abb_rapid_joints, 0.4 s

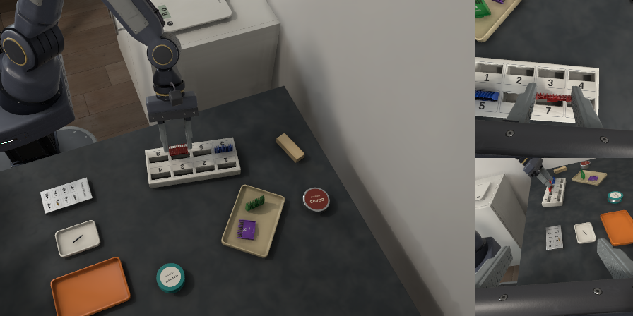R joints -15 24 -14 93 49 77 76, 452 -34 244, -10 88 -47, 99 5 -11, 110. L joints 41 7 -6 112 29 32 99, 396 463 85, 54 -8 -84, -13 -99 1, 44. Torso joints 425. Camera 998 363 1016, -48 20 -85, 33 94 4
T_ROB_R: MoveAbsJ [-14.9,23.8,-14.1,92.9,49.3,76.8,76.3], vmax, fine, tool0;
T_ROB_R: g_MoveTo 110.0;
T_ROB_L: MoveAbsJ [41.0,6.6,-6.1,111.8,28.6,32.0,99.5], vmax, fine, tool0;
T_ROB_L: g_MoveTo 43.9;
Set_torso [424.7];

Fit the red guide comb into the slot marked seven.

T_ROB_L: MoveAbsJ [42.9,8.3,-5.9,112.5,32.5,30.4,93.9], vmax, fine, tool0;
T_ROB_L: g_MoveTo 37.8;
